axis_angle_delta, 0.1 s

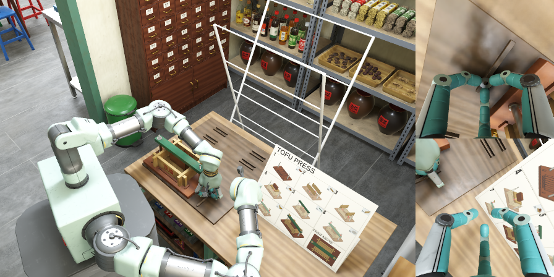R 572 -167 164, 45 34 -83, 67 -74 5, 29, tips 0 -22 146, 19 11 147, -19 11 147. L 500 12 19, 0 0 -100, -97 25 0, 17, tips 0 18 132, 13 -7 133, -14 -9 132. Base. Camera 17 -775 1243, 37 62 -69, 86 -51 1

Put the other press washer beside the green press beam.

right position: 0.0 0.0 0.0; gripper: 2.9; index: 0.0 0.0 -0.1; middle: 0.0 0.0 0.0
left position: 0.0 0.0 0.1; gripper: 0.2; thumb: 0.0 -0.3 -0.2; index: -0.4 0.3 -0.3; middle: 0.4 0.2 -0.3
base: 0.0 0.0 0.0
